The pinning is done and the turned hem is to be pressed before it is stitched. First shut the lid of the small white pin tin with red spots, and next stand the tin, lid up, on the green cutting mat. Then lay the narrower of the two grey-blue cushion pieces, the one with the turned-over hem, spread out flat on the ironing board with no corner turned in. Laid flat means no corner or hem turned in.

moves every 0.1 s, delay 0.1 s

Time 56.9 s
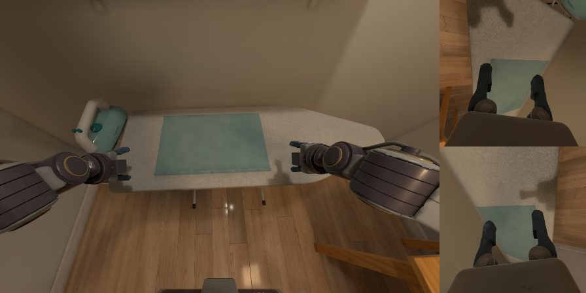C563 R558604295498591542504542410066e598544232 L431604289498591542496458591071e396550223 E500563

hold
R500499500
hold
hold
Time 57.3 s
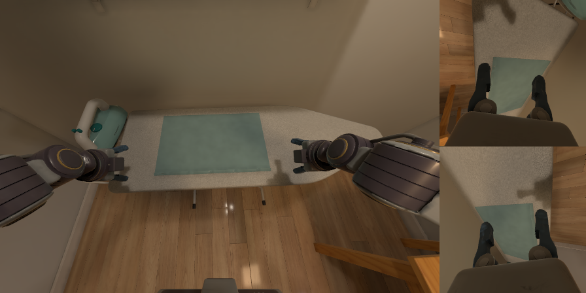C563 R558602295498592539505539408072e597543231 L431602289498592539496461592072e398548224 E500563

hold
hold
hold
hold
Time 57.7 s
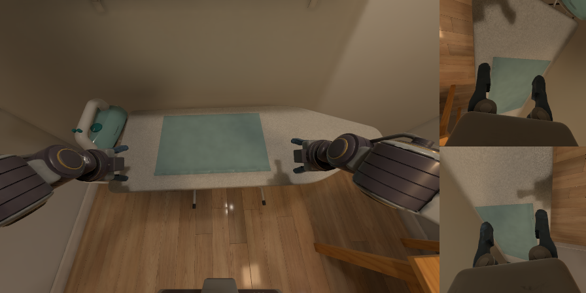C563 R558602295498592539505539408072e597543231 L431602289498592539496461592072e398548224 E500563

hold
hold
hold
hold
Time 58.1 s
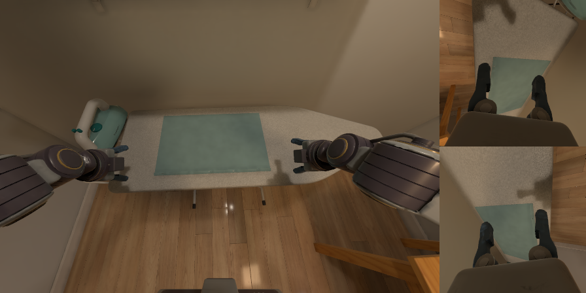C563 R558602295498592539505539408072e597543231 L431602289498592539496461592072e398548224 E500563

done
